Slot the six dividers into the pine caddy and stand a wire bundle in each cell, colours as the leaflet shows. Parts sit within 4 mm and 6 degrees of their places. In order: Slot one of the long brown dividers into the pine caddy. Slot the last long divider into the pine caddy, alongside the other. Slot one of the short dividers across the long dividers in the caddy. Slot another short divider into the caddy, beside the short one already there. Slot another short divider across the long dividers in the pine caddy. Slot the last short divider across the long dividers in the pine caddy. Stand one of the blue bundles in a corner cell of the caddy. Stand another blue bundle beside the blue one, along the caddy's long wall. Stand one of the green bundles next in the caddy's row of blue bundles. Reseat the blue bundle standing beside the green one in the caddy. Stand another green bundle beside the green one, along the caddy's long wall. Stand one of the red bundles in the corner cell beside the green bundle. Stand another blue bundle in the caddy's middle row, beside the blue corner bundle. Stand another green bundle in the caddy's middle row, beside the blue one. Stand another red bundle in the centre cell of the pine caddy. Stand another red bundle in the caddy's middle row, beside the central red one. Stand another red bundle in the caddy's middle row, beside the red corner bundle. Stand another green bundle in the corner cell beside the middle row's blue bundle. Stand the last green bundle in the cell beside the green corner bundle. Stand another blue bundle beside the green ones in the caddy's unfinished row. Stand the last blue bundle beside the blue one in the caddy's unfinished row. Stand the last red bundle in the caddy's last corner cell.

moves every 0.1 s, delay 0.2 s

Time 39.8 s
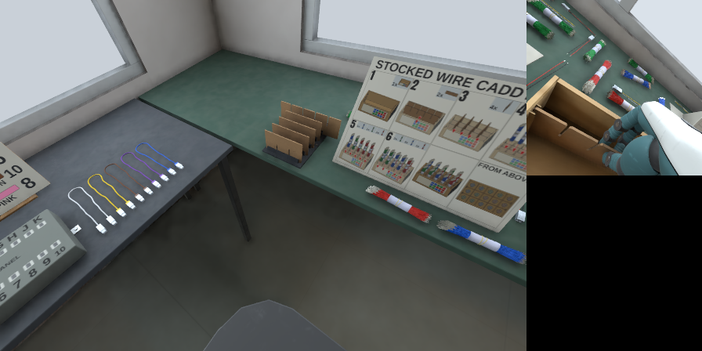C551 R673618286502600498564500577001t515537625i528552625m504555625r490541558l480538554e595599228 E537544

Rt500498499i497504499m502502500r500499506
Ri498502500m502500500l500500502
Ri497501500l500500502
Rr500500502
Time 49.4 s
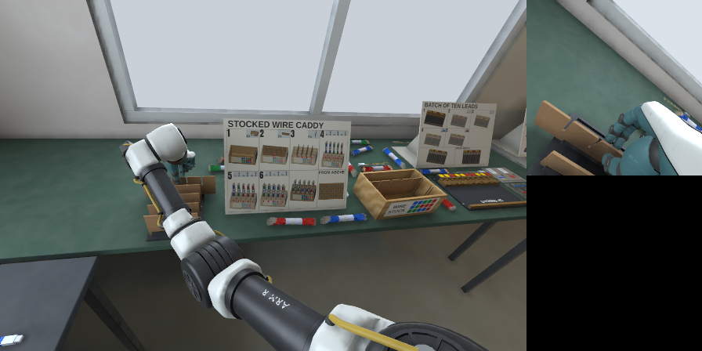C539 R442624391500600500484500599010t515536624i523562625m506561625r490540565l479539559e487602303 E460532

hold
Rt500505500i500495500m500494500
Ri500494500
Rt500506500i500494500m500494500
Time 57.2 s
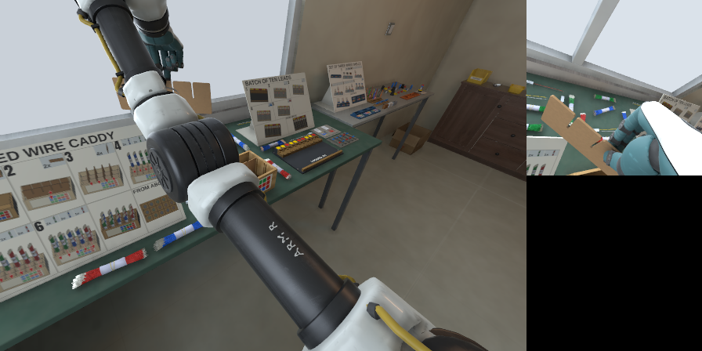C539 R444550393497600501485499599000t515540624i519552625m505551624r490540561l479538555e482550314 E460532

R541521526501502511500
R542528523501499509500
R541535516501494506500
R538537510502490503500
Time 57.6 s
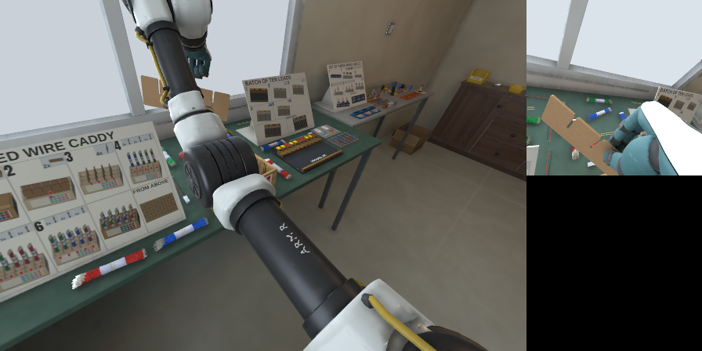C539 R460559405481598502489496599000t515540624i519552625m505551624r490540561l479538555e493564322 E460532

R537540502502486499500
R535541497502484496500
R532540492502482495500
R529537490503482494500
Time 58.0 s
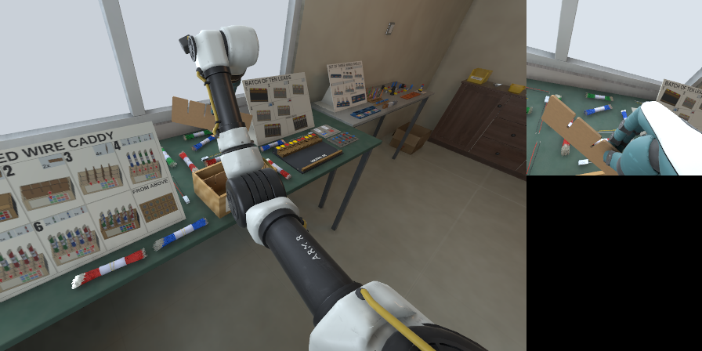C539 R475576407481598501472493596000t515540624i519552625m505551624r490540561l479538555e509583326 E460532

R526533488503482493500
R523531486503482493500
R518527487503484494500
R514523488504486495500
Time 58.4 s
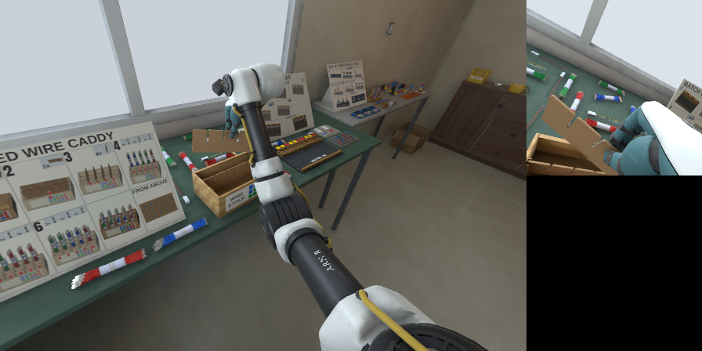C539 R485589404488599502450493586000t515540624i519552625m505551624r490540561l479538555e525596325 E460532

R509517490503489496500
R506512492502492497500
R503506495501495499500
hold
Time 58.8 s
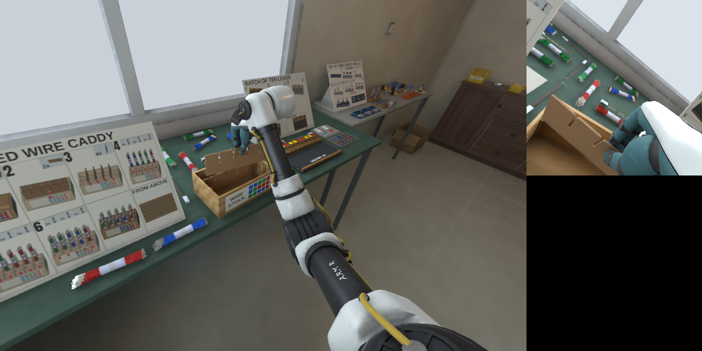C539 R491599400495600505434493575000t515540624i519552625m505551624r490540561l479538555e535602322 E460532

hold
hold
hold
R501498499
R501498500
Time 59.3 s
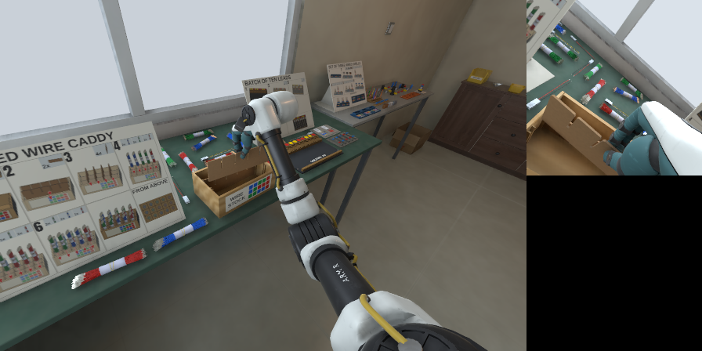C539 R491600399495600505432493573000t515540624i519552625m505551624r490540561l479538555e536602322 E460532

hold
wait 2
R499497498500499500500
R499498499499498499500
R499499499499497499500
